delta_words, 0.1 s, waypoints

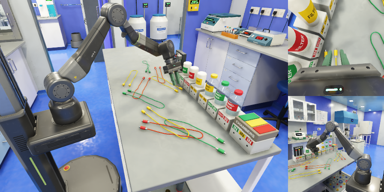R 194 482 924, 28 88 -38, -80 -1 -60, 26. Base. Camera 547, -1 53 85, 100 2 0

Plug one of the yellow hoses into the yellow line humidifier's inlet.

R down 3 tipaway 1 B500500500
